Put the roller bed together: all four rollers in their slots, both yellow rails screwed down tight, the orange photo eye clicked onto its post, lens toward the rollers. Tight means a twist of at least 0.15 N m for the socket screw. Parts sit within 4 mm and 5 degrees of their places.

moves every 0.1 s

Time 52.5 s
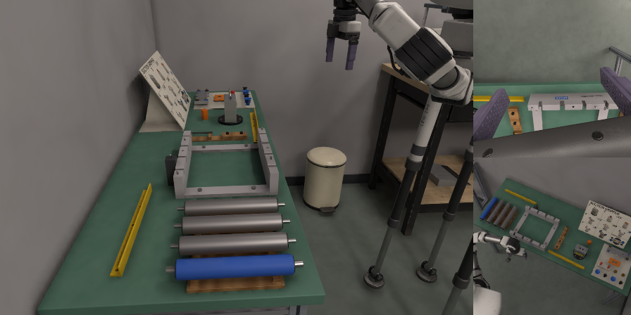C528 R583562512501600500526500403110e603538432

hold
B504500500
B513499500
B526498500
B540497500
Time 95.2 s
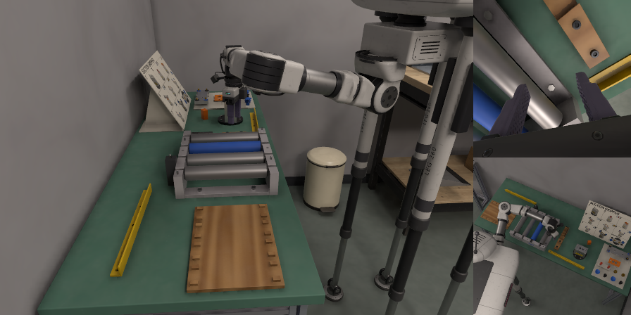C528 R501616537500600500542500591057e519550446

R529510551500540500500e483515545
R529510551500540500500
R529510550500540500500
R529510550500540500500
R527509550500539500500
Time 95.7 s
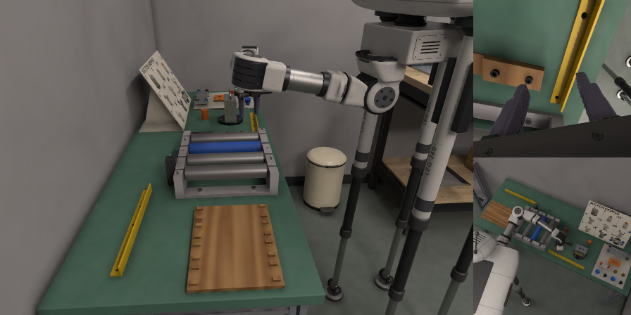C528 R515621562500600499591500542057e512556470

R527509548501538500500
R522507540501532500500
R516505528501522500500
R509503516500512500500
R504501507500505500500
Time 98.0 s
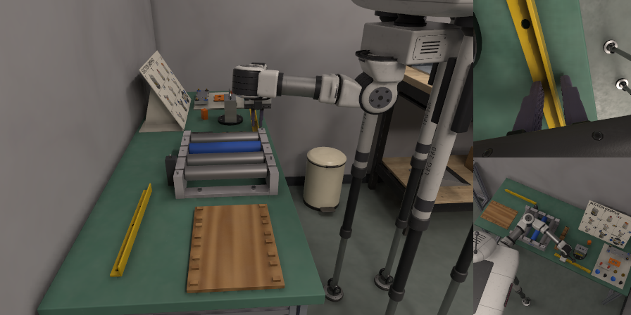C528 R523640578500600500600500502022e511567489

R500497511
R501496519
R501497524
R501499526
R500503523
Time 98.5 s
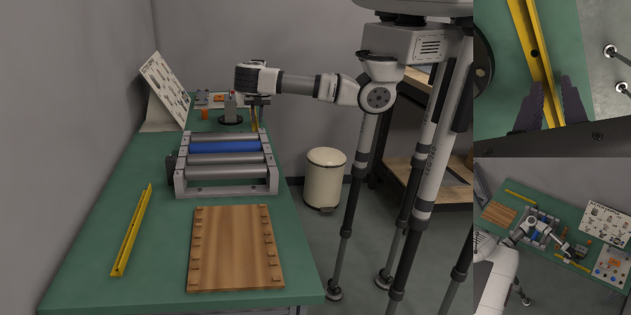C528 R524638587500600499600500502022e513567498

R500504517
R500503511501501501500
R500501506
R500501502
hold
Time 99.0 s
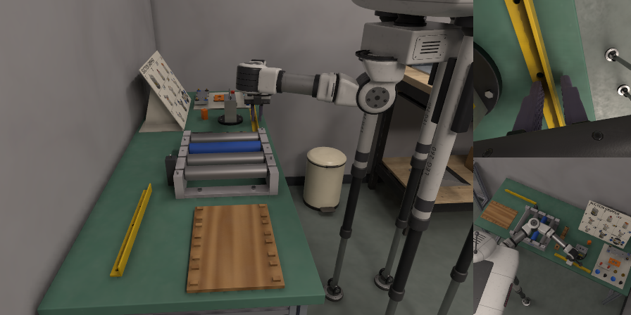C528 R523640592500600500600500501022e514568503

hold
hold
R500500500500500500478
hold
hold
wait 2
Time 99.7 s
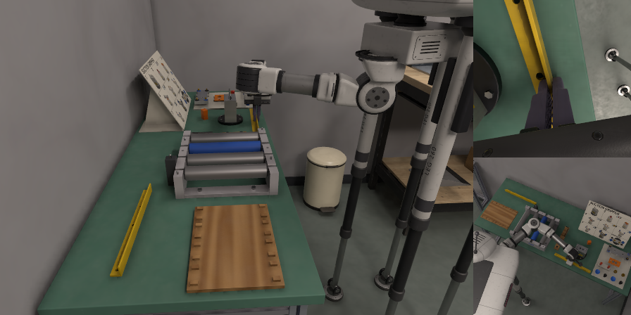C528 R523640592500600500600500501004e514568503

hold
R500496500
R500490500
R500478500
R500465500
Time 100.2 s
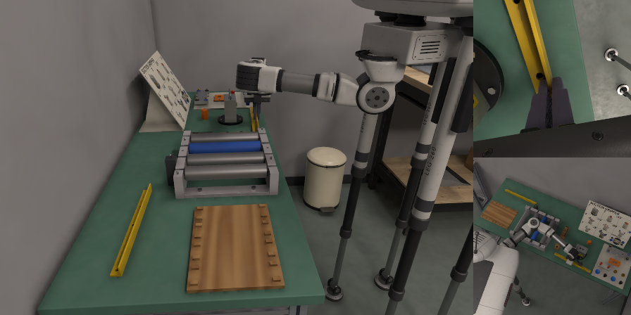C528 R524636592500600500600500501004e514566503

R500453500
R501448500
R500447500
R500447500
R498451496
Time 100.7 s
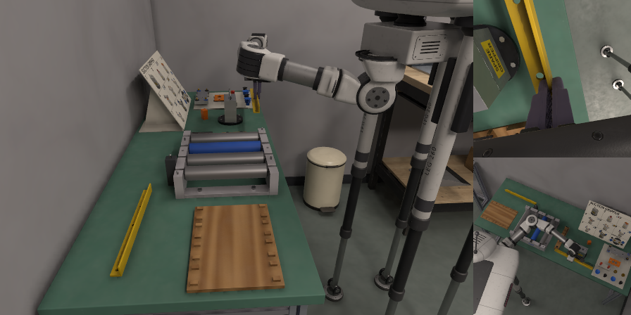C528 R523611592500600500600500501004e515554502

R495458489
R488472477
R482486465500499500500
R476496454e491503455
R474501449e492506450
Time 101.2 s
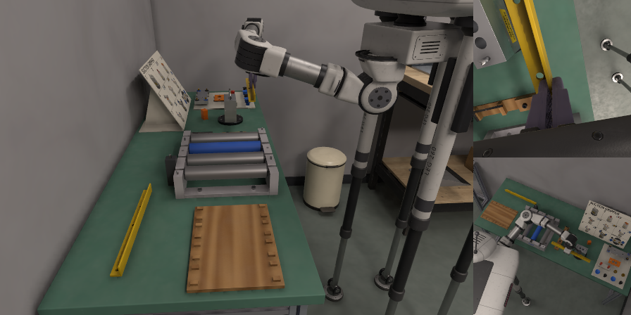C528 R517599579499600501600501502004e514548489

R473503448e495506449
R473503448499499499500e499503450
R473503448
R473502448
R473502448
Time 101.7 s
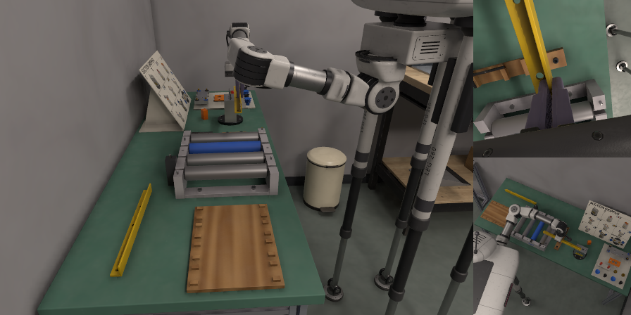C528 R504600553500600500600499503004e514551463

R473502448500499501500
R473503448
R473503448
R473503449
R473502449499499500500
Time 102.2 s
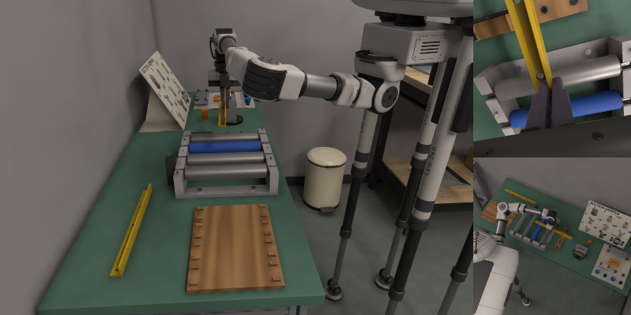C528 R491602527500600501600500503004e520554441

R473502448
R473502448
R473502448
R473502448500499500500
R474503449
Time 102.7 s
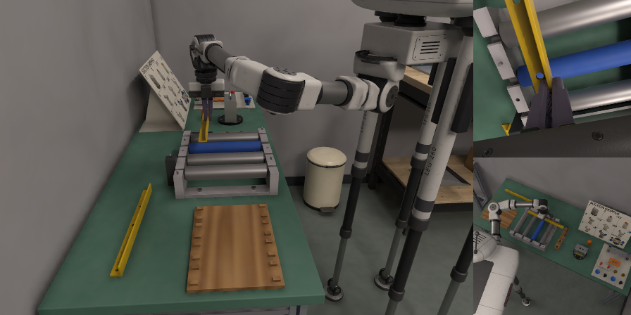C528 R477603500500600500600500504004e528556426

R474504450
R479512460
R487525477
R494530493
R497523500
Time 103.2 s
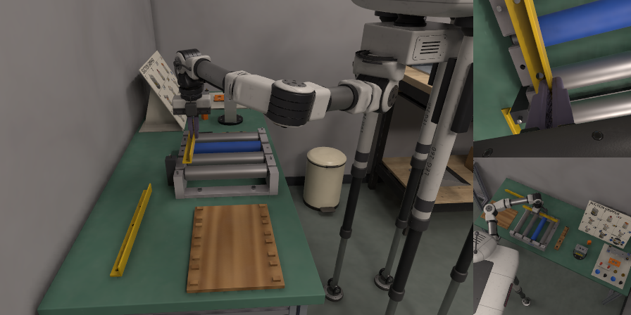C528 R469612484500600500600500505004e531561420

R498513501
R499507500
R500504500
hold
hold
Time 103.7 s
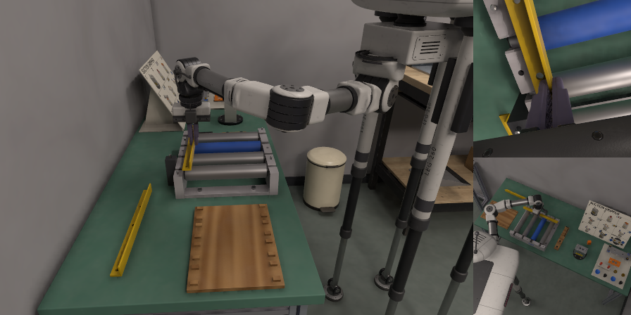C528 R468616484500600500600500505004e531563420

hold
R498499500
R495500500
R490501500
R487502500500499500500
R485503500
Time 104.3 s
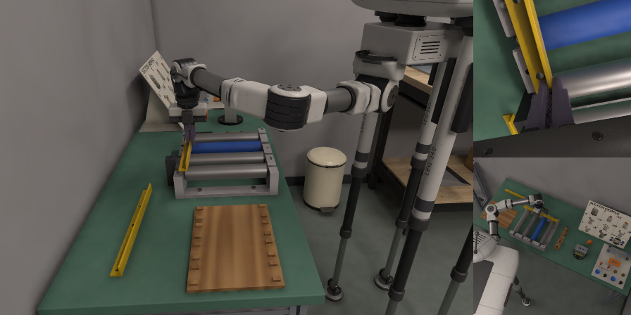C528 R465617484500600500600500505004e530564422

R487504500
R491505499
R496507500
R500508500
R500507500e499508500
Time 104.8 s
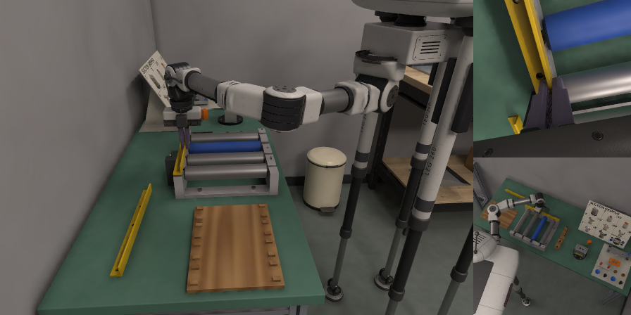C528 R461620484500600500600500506004e528565424

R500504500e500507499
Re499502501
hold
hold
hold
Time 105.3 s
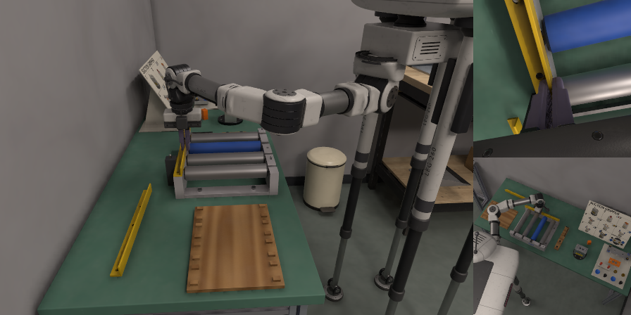C528 R461621484500600501600500506004e528567424

R500502500499500500533
hold
hold
hold
hold
hold
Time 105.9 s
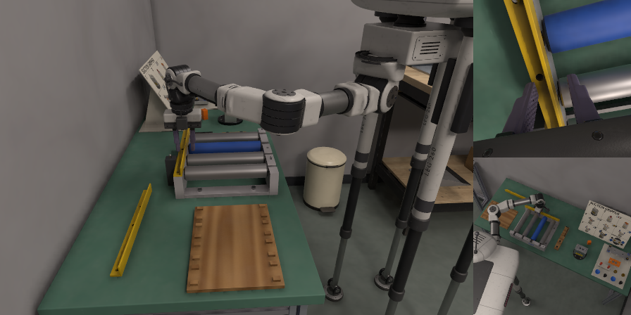C528 R461622484500600500600500506037e528567424

R500496500
R500490500
R500479500
R500467499500499500500
R498464495500494500500
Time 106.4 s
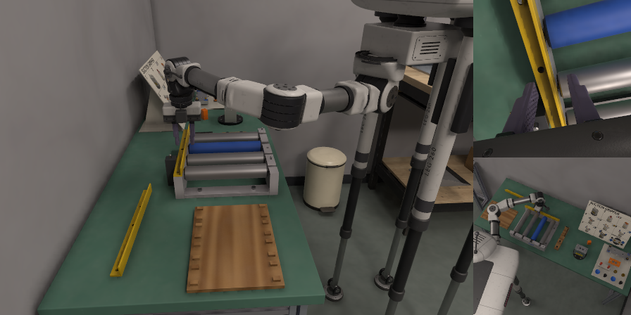C528 R461614484500600500600500506037e528563424

R496473488500484500500
R493488480500473500500
R491500474500465500500
R489506471501461500500
R489508470501459500500
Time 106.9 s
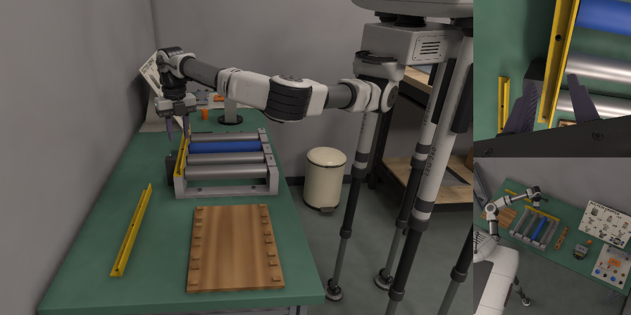C528 R458608474500600500586500550037e530559422

R489509470500459500500
R489509470500459500500
R489509470500459501500
R489509469500459501500
R489509470500459500500
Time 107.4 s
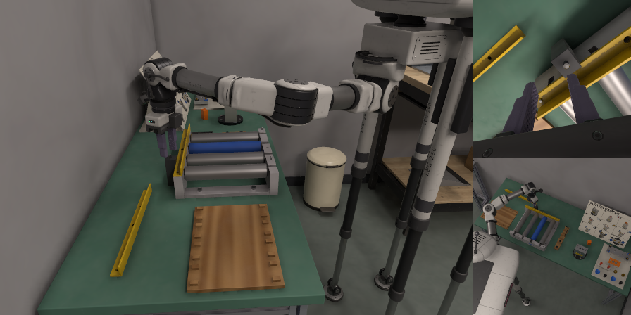C528 R453613459500600500532500595037e533560419

R489508470500459500500e503506496
R489509470500459500500
R490509469500459500500
R490509470500459500500
R489508470500459501500
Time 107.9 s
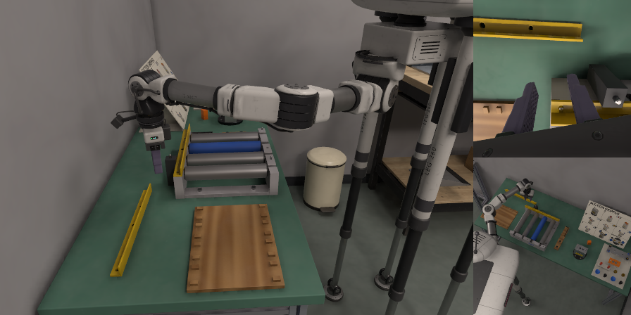C528 R448617444500600500462500592037e533562417

R489508470500459501500
R489509470500459500500
R489509470500459500500
R489509470500459500500
R490508470500460500500
